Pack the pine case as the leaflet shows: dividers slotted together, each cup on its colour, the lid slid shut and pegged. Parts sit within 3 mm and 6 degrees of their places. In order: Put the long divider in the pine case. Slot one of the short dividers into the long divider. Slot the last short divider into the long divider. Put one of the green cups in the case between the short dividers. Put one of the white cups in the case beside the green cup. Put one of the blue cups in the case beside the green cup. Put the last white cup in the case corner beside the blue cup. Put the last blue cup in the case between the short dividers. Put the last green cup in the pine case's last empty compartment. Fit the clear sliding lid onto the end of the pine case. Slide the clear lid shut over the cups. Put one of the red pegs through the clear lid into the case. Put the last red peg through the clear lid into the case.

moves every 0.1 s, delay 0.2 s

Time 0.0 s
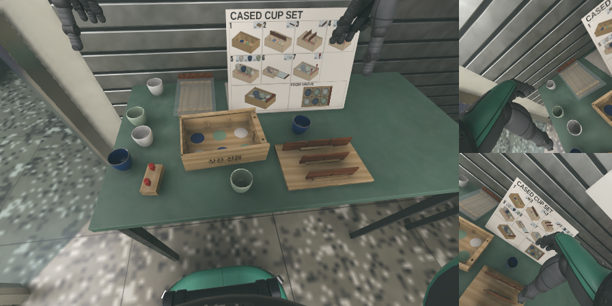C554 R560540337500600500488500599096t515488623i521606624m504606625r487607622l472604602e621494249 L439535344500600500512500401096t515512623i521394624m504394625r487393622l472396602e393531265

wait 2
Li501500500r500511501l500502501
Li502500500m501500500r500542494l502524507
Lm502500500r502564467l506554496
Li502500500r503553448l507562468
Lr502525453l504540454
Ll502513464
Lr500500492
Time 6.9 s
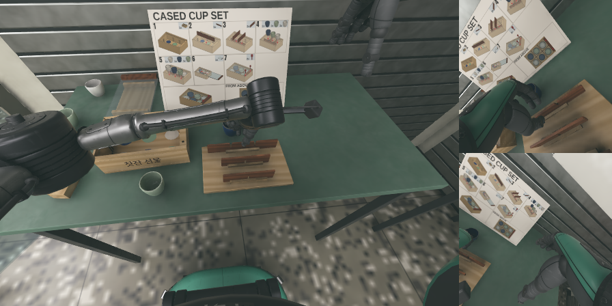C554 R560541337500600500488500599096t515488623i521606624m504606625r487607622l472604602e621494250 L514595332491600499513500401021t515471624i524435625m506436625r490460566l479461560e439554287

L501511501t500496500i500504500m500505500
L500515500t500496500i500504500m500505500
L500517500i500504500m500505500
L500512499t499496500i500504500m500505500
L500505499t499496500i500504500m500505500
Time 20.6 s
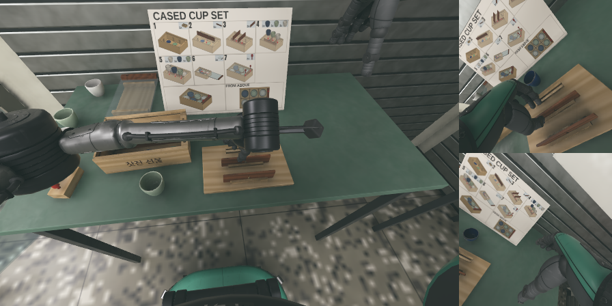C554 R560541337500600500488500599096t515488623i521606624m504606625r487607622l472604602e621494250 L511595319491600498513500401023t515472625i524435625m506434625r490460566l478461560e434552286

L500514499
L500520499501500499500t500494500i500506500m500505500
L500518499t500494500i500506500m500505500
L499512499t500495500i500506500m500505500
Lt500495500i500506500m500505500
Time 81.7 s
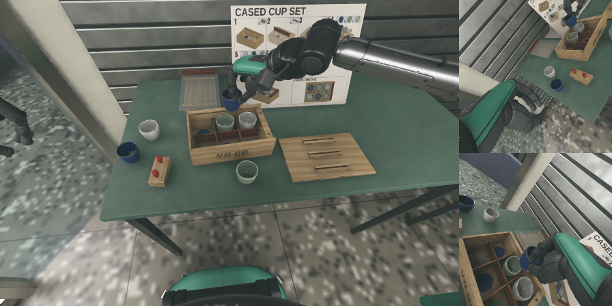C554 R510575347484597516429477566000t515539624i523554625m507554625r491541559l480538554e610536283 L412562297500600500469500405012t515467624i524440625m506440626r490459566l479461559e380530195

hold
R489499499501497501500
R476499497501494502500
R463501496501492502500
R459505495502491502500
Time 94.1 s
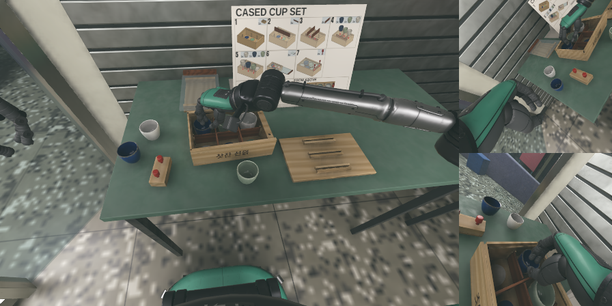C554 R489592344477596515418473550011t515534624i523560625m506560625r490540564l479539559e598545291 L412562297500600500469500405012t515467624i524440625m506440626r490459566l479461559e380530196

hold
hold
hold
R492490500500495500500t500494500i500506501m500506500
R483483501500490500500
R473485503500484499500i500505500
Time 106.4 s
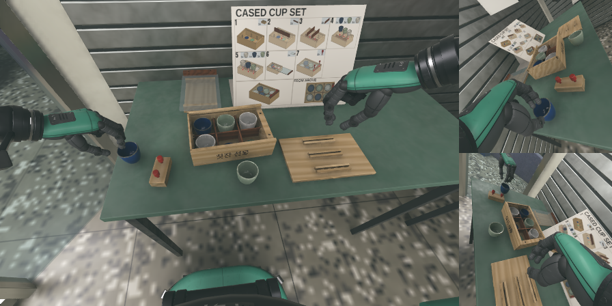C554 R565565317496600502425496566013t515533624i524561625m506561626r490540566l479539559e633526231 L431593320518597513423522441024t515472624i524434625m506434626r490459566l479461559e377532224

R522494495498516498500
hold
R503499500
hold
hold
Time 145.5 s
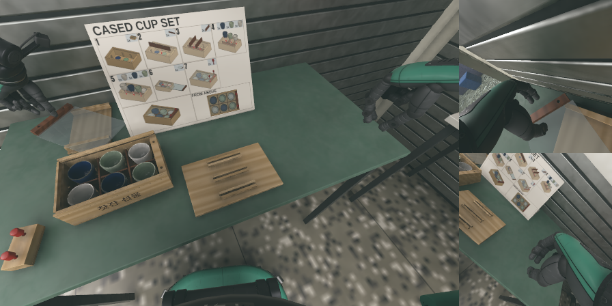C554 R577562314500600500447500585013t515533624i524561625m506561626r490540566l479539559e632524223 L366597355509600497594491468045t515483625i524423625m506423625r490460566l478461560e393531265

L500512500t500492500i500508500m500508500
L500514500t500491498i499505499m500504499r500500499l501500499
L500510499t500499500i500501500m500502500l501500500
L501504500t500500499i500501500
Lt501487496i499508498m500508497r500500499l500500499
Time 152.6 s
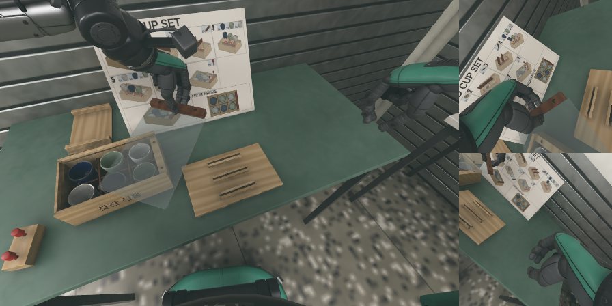C554 R577562315500600500447500585013t515533624i524561625m506561626r490540566l479539559e632524223 L481569332497600492466492406014t516468625i523440625m506440624r490458557l480462554e399517270

L558499491500512500500e536495525
L557501491500513500500e540497524
L557504492500512500500e541500522
L547517493500510500500
L531534495500507500500
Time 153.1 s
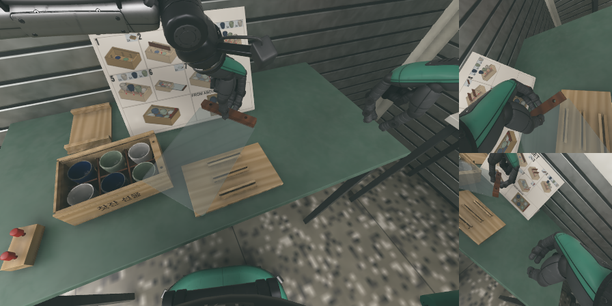C554 R577562314500600500447500585013t515533624i524561625m506561626r490540566l479539559e632524222 L510570328496600493447491416014t516469625i523440625m506440624r490458557l480462554e418516283

L515541498
L504537499500501499500
L500525499
L499511499
hold
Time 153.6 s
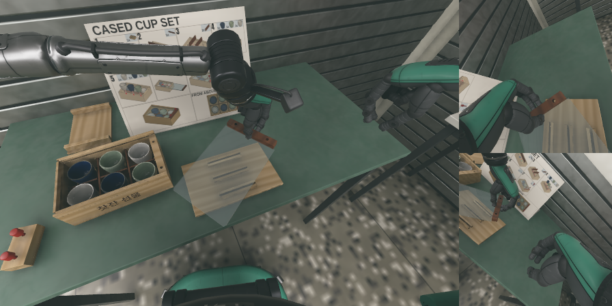C554 R577562314500600500447500585013t515533624i524561625m506561626r490540566l479539559e632524222 L519586327496600493442492419014t516469625i523440625m506440624r490458557l480462554e425524287

L499499500
Le502496500
hold
hold
hold
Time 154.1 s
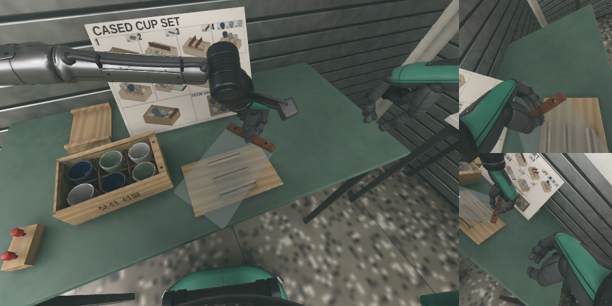C554 R577562315500600500447500585013t515533624i524561625m506561626r490540566l479539559e632524222 L519587327496600493442492419014t516469625i523440625m506440624r490458557l480462554e425524287

hold
hold
L500499500500500501500
hold
L500500500
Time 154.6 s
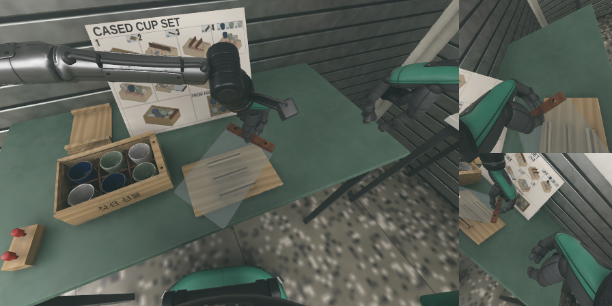C554 R577562315500600500447500585013t515533624i524561625m506561626r490540566l479539559e632524223 L519587327496600493442492419014t516469625i523440625m506440624r490458557l480462554e425524287

L500506500
L500514500
L500520500
L500521500499500501500
L499521499
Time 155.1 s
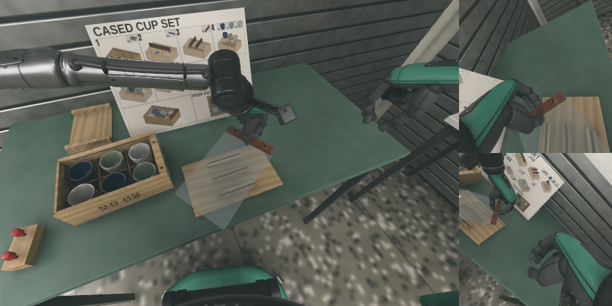C554 R577562315500600500447500585013t515533624i524561625m506561626r490540566l479539559e632524223 L519592327495600493442492419014t516469625i523440625m506440624r490458557l480462554e426527287

L500520499
L499519500
L500517500e503506501
L499511500
hold
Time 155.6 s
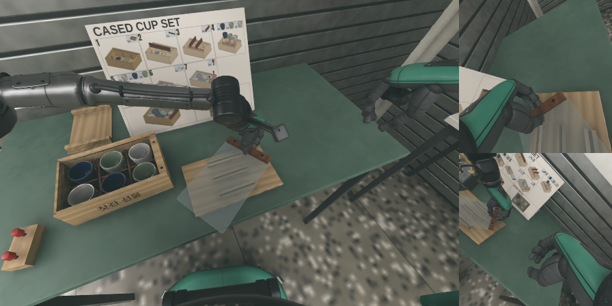C554 R577562315500600500447500585013t515533624i524561625m506561626r490540566l479539559e632524223 L518602327495600492442491419013t516468624i523440625m506440624r490458557l480462554e427532288

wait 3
Lt501484495i499507498m500507497l500501500
Lt500494498i500503499m500503499l499500500
Lt500501500i500499500m500499500l500499500
Lt500501500i500499500l501499500
Lt500502500i500498500m500498500l501500500
Lt500502500i500498500m500498500
Lt500505500i500495500m500494500r500500501l500500501
L500500500t500508500i500492500m500492500r500501504l500500503
Lt500506500m500493500
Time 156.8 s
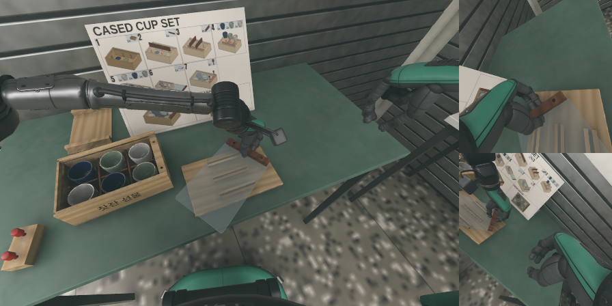C554 R577562315500600500447500585013t515533624i524561625m506561626r490540566l479539559e632524223 L518603327494600492442491419019t516471624i524437625m506437625r490458556l479462554e427532288

Lr500501507
Li500498500l500500502
hold
L500499500m500499500r500500502
L500493500l500499501
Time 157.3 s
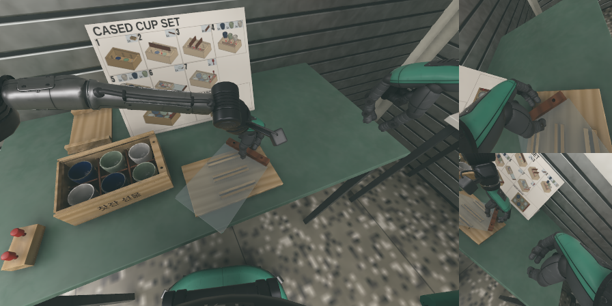C554 R577562315500600500447500585013t515533624i524561625m506561626r490540566l479539559e632524223 L518603327494600492442491419034t515478624i524429625m506429625r491460564l479462558e427532288

L500485500
L500477500l500499501
L500474499
L500480499r500500501
L500491500
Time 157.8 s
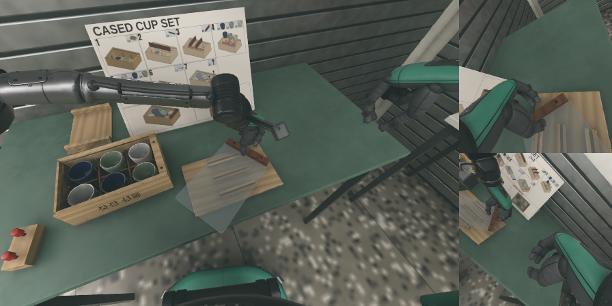C554 R577562315500600500447500585013t515533624i524561625m506561626r490540566l479539559e632524223 L518597327494600493442491419034t515478624i524429625m506429625r491460565l478461559e426528287

hold
hold
hold
R488504502500488501500t500495500i500505500m500505499 L495485498e495490498
R476509505500476502500t500489500i500511500m500511499 L487472497501499500500e486483494
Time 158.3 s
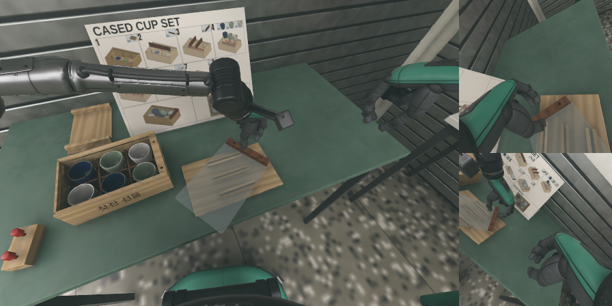C554 R577562315500600500447500585013t515533624i524561625m506561626r490540566l479539559e632524222 L518593327494600492442491419035t515478624i524429625m506429625r491460566l478461559e426527287

R468512507500469503500t500484500i500516500m500516500 L471470494501497499500e471483487
R467513508500468503500t500485500i500514500m500515500 L455479491501496499500e458489479
R466513508500468503500i500509500 L445486488501496499500e451493472
R466512507501468503500m500504500 L442489487501496500500
R467513507501468503500 L442491486500495500500
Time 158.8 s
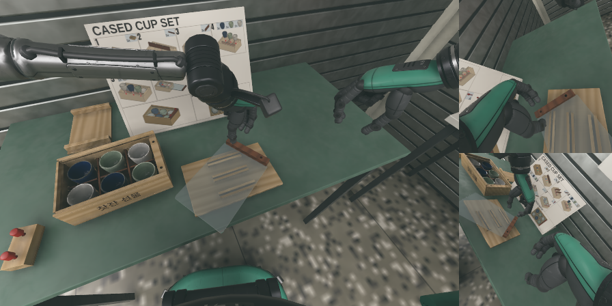C554 R564567317496600498416498555045t515517624i524577625m506577625r490540566l479539559e632527239 L505583324496600494445493417035t515478624i524429625m506428625r491460566l478461559e410521279

R467513507501468503500 L442492486500495500500
R467513507500468502500 L442492487500495499500
R467512507500468502500 L442492488501496499500e462501449
R467512508500468503500 L441491489501496500500
R467513508500468503500 L441491490500497500500
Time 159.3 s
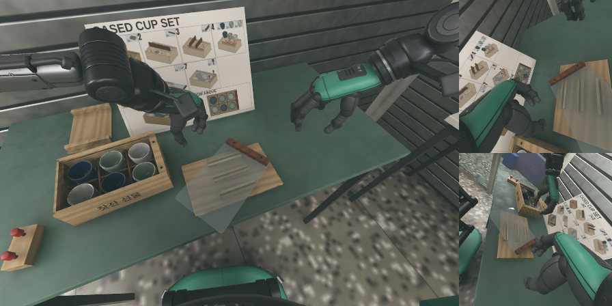C554 R547573321493600496400493502051t515514624i524579625m506580625r490540566l479539559e625533263 L477578318498600496452495412035t515478624i524429625m506428625r491460566l478461559e388522257

R467513507501468503500 L442492492500497500500
R467512507501468503500e462509544 L442492492500498500500
R467513507501468502500e458507541 L442491490500498500500
R468515508501469502500e454508538 L443488487500497500500
R469525507500470502500e453512532 L447485481501496500500
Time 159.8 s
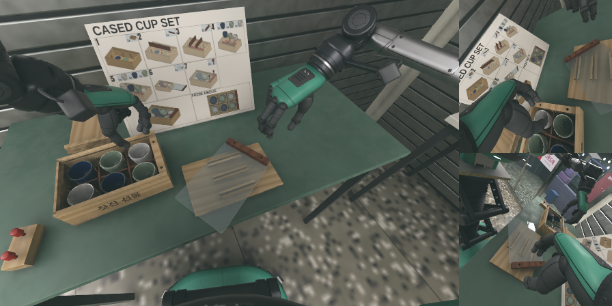C554 R531580324491599492415488449051t515514624i524579625m506580625r490540566l479539559e608539285 L448574313498600497456497410035t515478624i524429625m506428625r491460566l478461559e377526229

R473534506500474502500 L450483475501495499500
R483536503500483501500 L454481472501494499500
R493530501501492501500 L457480471501494500500
R499518500 L466483475501495500500
L475487481500496500500e508510475
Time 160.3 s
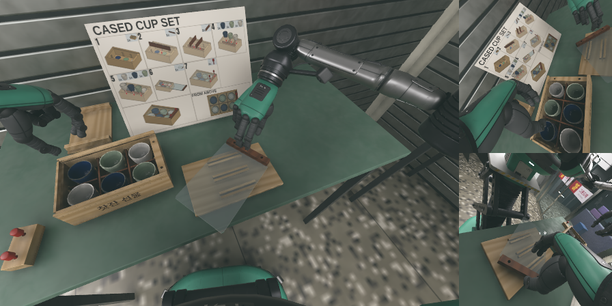C554 R518594327492599488444486419051t515514624i524579625m506580625r490540566l479539559e590546296 L422566302500600500464500407035t515478624i524429625m506428625r491460566l478461559e378533202

L486493490e504508488
hold
hold
hold
hold
